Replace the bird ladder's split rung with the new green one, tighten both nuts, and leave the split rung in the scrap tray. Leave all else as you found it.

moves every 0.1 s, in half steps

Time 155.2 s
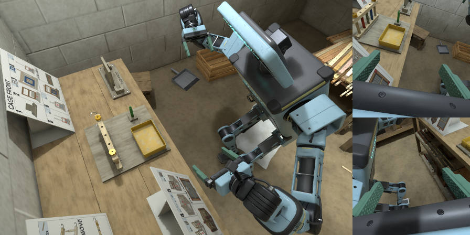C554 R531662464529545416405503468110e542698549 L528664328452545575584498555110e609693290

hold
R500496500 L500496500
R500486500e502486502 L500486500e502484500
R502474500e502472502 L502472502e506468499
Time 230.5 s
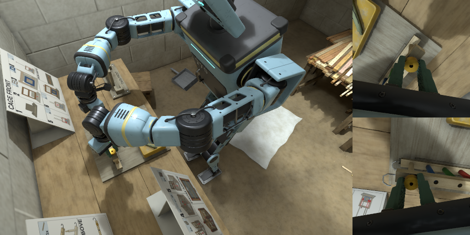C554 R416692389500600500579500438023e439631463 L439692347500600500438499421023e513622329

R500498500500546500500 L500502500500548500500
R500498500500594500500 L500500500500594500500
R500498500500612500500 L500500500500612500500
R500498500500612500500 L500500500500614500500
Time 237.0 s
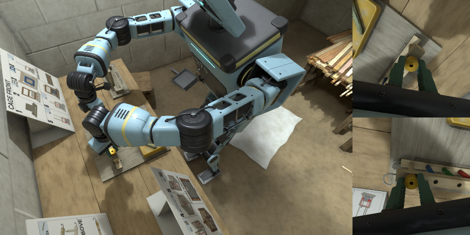C554 R416691389500600500579500439023e439632463 L439691347499600500439500421023e513622329

R500500500500548500500 L500500500500548500500
R500500500500594500500e500492502 L500500500500594500500
R500500500500612500500 L500500500500612500500
R500500500500614500500 L500500500498614500500
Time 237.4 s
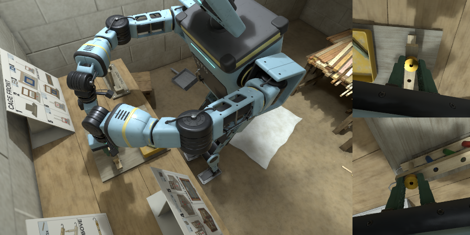C554 R417691389500600500525500403023e439631463 L439692347500600500403500475023e513623329

R500500500500616500500 L500500500498614500500
R500500500502614500500 L500500500498614500500
R500500500502612500500 L500500500498614500500
R500500500502614500500 L500500500498614500500
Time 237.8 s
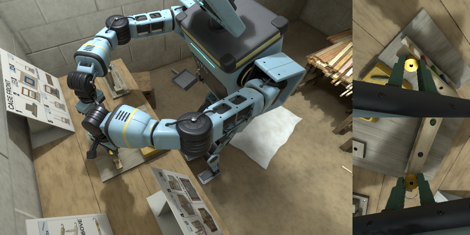C554 R417691389500600499444499417023e439631463 L439692347500600500417500556023e513625328

R500500500502614500500 L500500500498612500500
R500500500502612500500 L500500500498612502500e503500495
R500500500502614498500e501492496 L500500500498614502500
R500500502502614498500 L500500500500614500500
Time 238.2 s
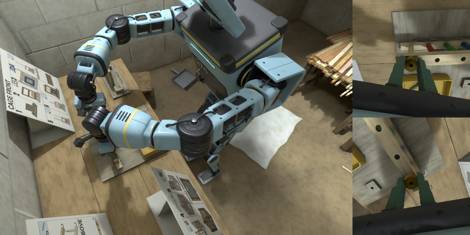C554 R416691389500600499401500487023e439630463 L439692347500600500487500599023e513626328

R500500502502614498500 L498500500500614500500
R498500502502612500500 L498500500498614502500
R498500502500614500500 L500500500498614502500
R498500500500614498500 L500500500498614502500
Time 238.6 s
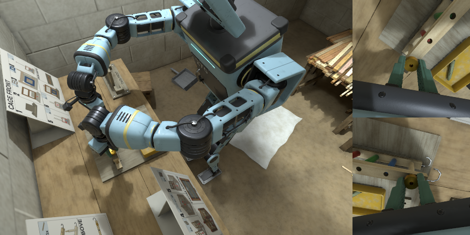C554 R416691389499600500425500566023e439629463 L439692347500600500566500575023e513627328

R498500500500614498500 L500500500500614502500
R500500500500612498500 L500500500500612500500
R500500502500614498500 L498500500498612502500e500498500
R500500502500614498500 L498500500498614502500
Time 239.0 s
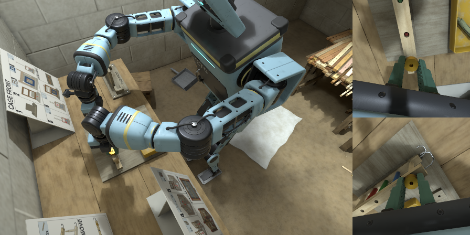C554 R416691389499600500500500600023e439629463 L439692347500600500600500501023e514628328

R500500502500614498500 L500500500498614502500
R500502500502612498500e502492498 L500500500500612500500
R500500500502614498500 L500500500500614500500
R502500502502614498500 L498500500500614502500
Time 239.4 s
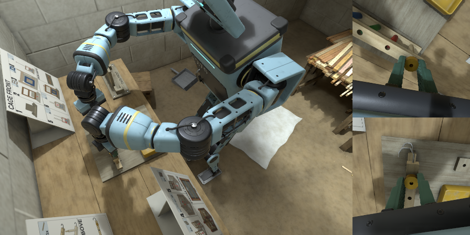C554 R416692389500600500575500567023e439627463 L439692346501600500567500426023e513629328

R502500502500614500500 L500500500500614502500
R502500500500604500500 L500500500500604502500
R500500500500566500500 L500500500500566502500e504496497
L500500500500526502500
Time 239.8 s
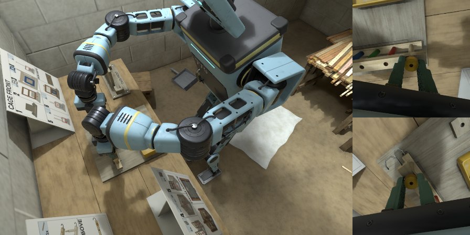C554 R416692389499600500599501512023e439626463 L439692347500600500512500401023e514630327

hold
R500500500502500498500
hold
hold
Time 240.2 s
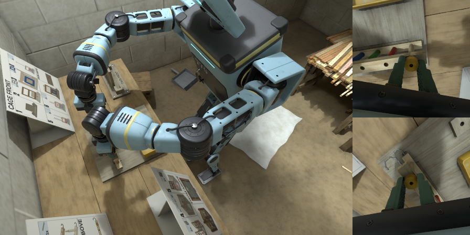C554 R416692389500600500599500512023e439627463 L439692347500600500512500401023e514629327

R502500500500496500523 L500500500500494500523
R502500500500484500500 L500498500500482500500
R500500500500446500500 L500498500500446502500
R500500500500408500500 L498500500500408502500
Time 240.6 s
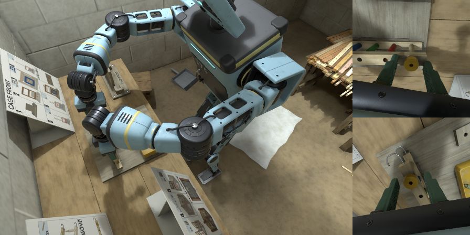C554 R416692389500600499592500539046e439627463 L439692347500600500539500408046e514629327

R500500500500388500500 L500500500500390500500
R500500500500386500500 L500500500502386500500
R500500500500386500500 L500500500502384500500
R500500500500386500500 L500500500502386500500
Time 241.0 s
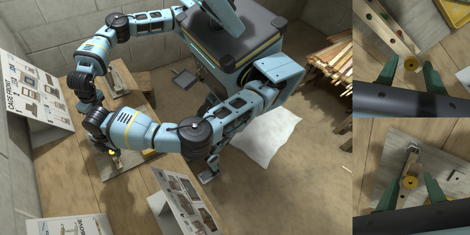C554 R416691389500600500532500595046e439628463 L439692346500600500595500469046e514629327

R500500500500386502500 L500500500500388500500e498490502
R500500500500386502500 L500500500500388500500
R500500500500386500500 L500500500502386500500
R500502500500388500500 L500500500502386500500
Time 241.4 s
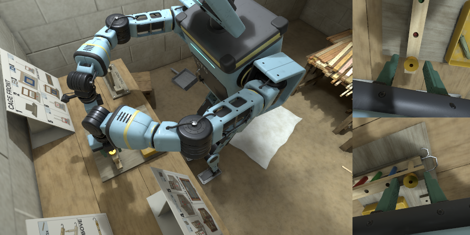C554 R416692389500600500449500586046e439629463 L439692347500600500586500551046e514628328

R500500500500386500500e500496500 L500500500500386500500
R500500500500386500500 L500500500500386500500
R500500500498388500500 L500500500500388500500
R500500500498388500500 L500500500502388500500
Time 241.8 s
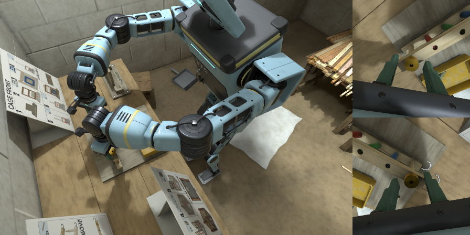C554 R416692389500600500402500519046e439629463 L439692346500600500519500598046e513627328

R500500500500386500500 L500500500502388500500e498488502
R500500500500386500500 L500500500500386500500
R500500500500386500500 L500500500500386500500
R500500500500386500500 L500500500500386500500
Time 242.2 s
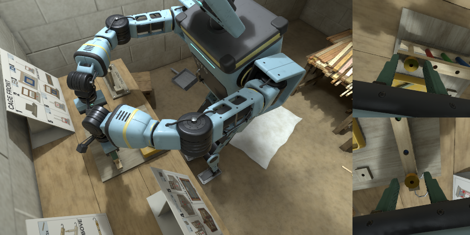C554 R416692389500600500422500438046e439630463 L439692347500600500438500579046e513625328

R500500498500386500500 L500500500502386500500
R500500500500388500500 L500500500502386500500
R500500500500386500500 L500500500500386500500
R500500500500386500500 L500500500500386500500
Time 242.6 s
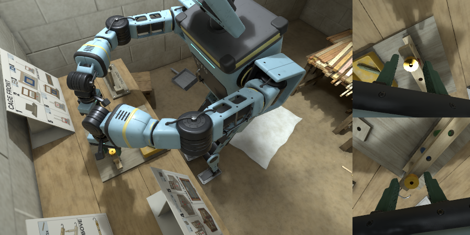C554 R416691389500600500494500400046e439631463 L439692347499600500400499506046e513624328

R500500500500386500500 L500500500502386500500
R500500500500386500500e500496502 L500500500502386500500
R500500500498390500460 L500500500502390500460e497488505
R500500500500416500460 L500500500500418500460
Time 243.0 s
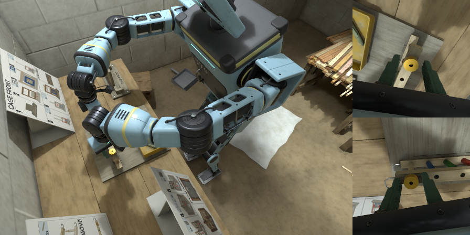C554 R416691389500600500569500428030e439631463 L439692346499600500428500431035e513622329

R500500500500452500462 L500498500500452500460
R500502500500480500500 L502502500500480498472
hold
hold
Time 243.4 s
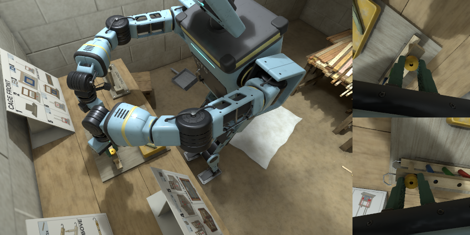C554 R416691389500600500579500439023e439631463 L439691347500600500438500421023e513621329

R500502500500548500500 L500502500500546500500
R500502500500594500500 L500502500500594500500
R500502500500612500500 L500502500500614500500
R500502500500614500500 L500502500500614500500
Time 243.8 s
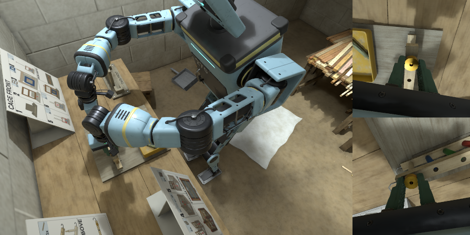C554 R416691389500600500525500403023e439631463 L439691347500600500403500475023e513623329

R500502500500616500500 L500502500498616500500
R500502500500614500500 L500502500498614500500
R500502500500612498500 L500502500498614500500
R500502500500612498500 L500502498498614500500
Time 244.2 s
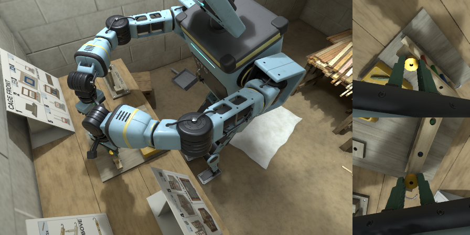C554 R417691389500600500444499417023e439631463 L440691347500600501417500556023e513625328

R498502500500612498500e501492496 L500502498498612500500e500500500
R498502500500614498500 L500502498498614500500
R498502500502614498500 L500502498498614502500
R498502500502614498500 L500502498498614502500
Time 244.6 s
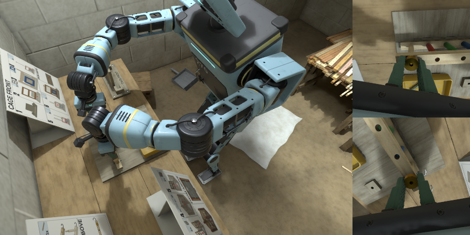C554 R416691389500600500401500487023e439630463 L440692347500600500487500599023e513626328

R498502500500614500500 L500502498498614502500
R500502500500612500500 L500502500498612500500
R498502500500612498500 L498502498498612500500
R498502500500614498500 L498502498498614500500
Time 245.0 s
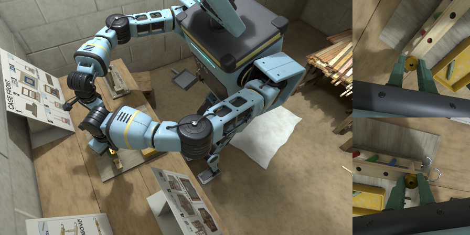C554 R416692389499600500424500565023e439629463 L440692346500600500565499576023e514627328

R500502500500614498500 L498502498498614500500
R500502500500614498500 L498502498498614502500
R500502500500612498500e500492498 L498502498498612502500e502498498
R500502500500612498500 L498502500498612502500
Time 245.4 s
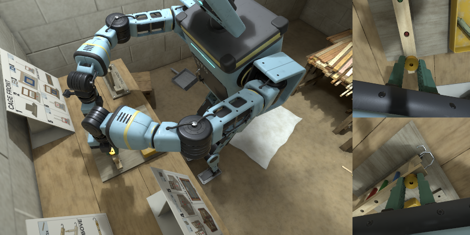C554 R416692389499600500499500600023e439628463 L439692346501600500600499501023e514628328

R500502500500614498500 L498502500498614502500
R500502500500614498500 L498502500498614502500
R500502500500612498500 L498502500500614502500
R500502500500612498500 L498502500500612502500
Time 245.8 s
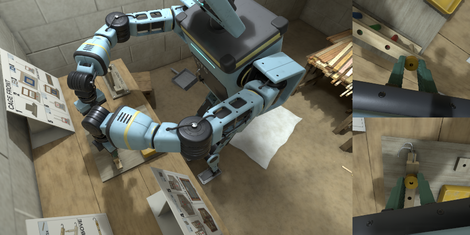C554 R416692389499600500574500567023e439628463 L439692346500600500567500425023e513629328

R500502500500614498500 L498502500500612502500
R500502500500606498500 L498502500500606502500
R500502500500564498500 L498502500500566502500
R500502500500524498500 L498502500500524500500
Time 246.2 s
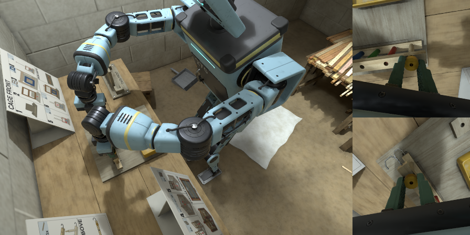C554 R416692389500600500599500513023e439627463 L439692347500600500512500401023e513630328

hold
hold
R500504500500494500523 L500502500500494502523
R500504500500482500500 L500504500500482502500
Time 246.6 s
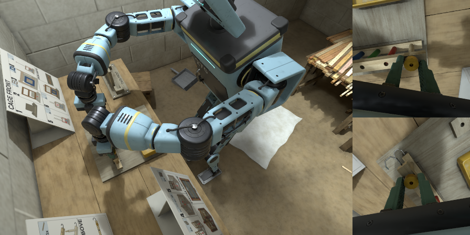C554 R416692389500600500599500515033e439627462 L439692347500600500515500401036e514630327

R500504500500446498500 L500502500500446500500
R500500498500408498500 L500500500500408500500e498490502
R500500500500390500500 L500498500500388500500
R500500500498386500500 L500498500502386500500
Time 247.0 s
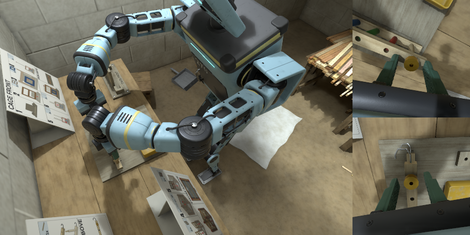C554 R416692389500600500568500573046e439628462 L439692346500600500573500432046e514629328

R500502500498386500500 L500502500502386500500
R500500498500386500500 L500502500500386500500
R500500498500384500500 L500500500500386500500
R500500500498386500500 L500498500502386500500
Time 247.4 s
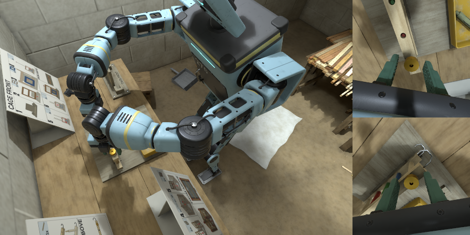C554 R416692389501600500489500599046e439629462 L439692346500600500599500511046e514629328

R500500502498388500500e498496502 L500500500502386500500
R500500500500386502500 L500500500500386500500
R500500498500386502500 L500500500500386500500e500488500
R500500500500388500500 L500502500500388500500
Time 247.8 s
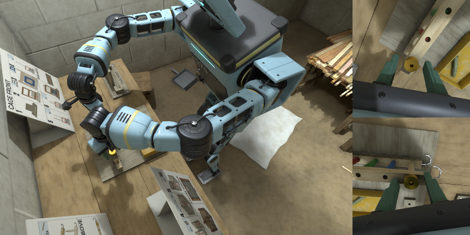C554 R416693389500600500419500558046e439629462 L439692346500600500558500582046e513627328

R500500502500386500500 L500500500500386500500
R500498500500384500500 L498498502500386500500
R500502500500384500500 L500500500502384500500
R500500500500386500500 L500502500502386500500
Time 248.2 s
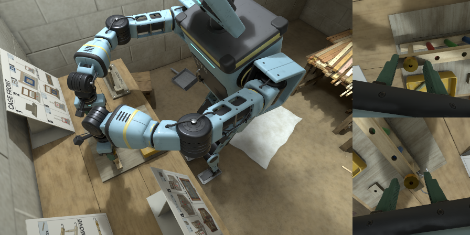C554 R416692389500600500403500476046e439630463 L439692347500600500476500597046e513627328

R500500500500386500500 L502502498500386500500
R500500500500386500500 L500500500500386500500
R500502500500386500500 L500500500500386500500e500490502
R500502500500386500500 L500500500502386500500
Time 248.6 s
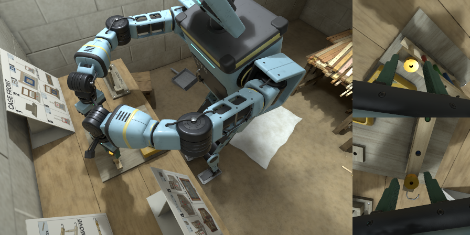C554 R416692389500600500454500411046e439631463 L439692346500600500411500546046e513625328

R500500500500388500500 L500500500502388500500
R500500500500388500500 L500500500500386500500
R500500500500386500500e500496500 L500500500500386500500
R500500500500386500500 L500500500502386500500
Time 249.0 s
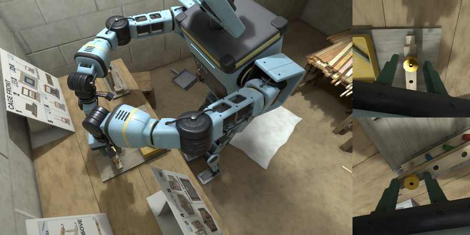C554 R416692389500600500537500407046e439631463 L439692346500600500407500463046e513624328

R500498500500388500460 L500500500502388500460e499488504
R500502500500418500460 L500500500500418500460
R500500500500452500460 L500500500500452500462
R500502500500480500471 L502502502502480498500
